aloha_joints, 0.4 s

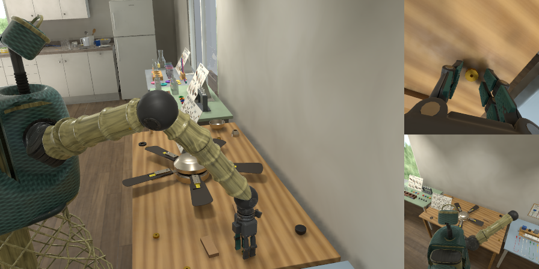R joints 135 53 -9 95 -51 -35 6, 602 -686 790, 0 0 -100, -16 -99 0, 45. Torso joints 663. Base. Camera -87 -1488 1708, 50 78 -39, 83 -55 -4
[2.362, 0.930, -0.164, 1.656, -0.897, -0.614, 0.108, 0.41, 0.663, 0.000, 0.000, 0.000]

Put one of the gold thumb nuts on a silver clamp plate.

[2.337, 0.930, -0.156, 1.652, -0.898, -0.594, 0.111, 0.41, 0.663, 0.000, 0.000, 0.000]
